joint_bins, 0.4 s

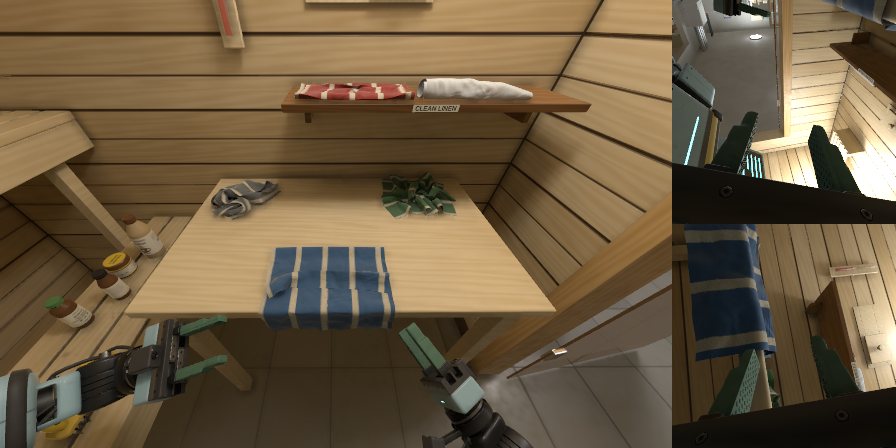R joints 4 32 -22 125 -159 -15 -104, 395 -143 816, 82 54 20, -25 2 97, 51. L joints 53 74 -68 115 18 56 18, 361 194 876, 19 -93 31, 94 27 23, 50. Torso joints 355. Base. Head 0 42. Camera 215 0 1263, 74 0 -67, 0 -100 0

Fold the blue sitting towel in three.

144 139 99 92 138 65 99 127 113 101 117 102 143 156 139 123 128 128 128 128 128 128
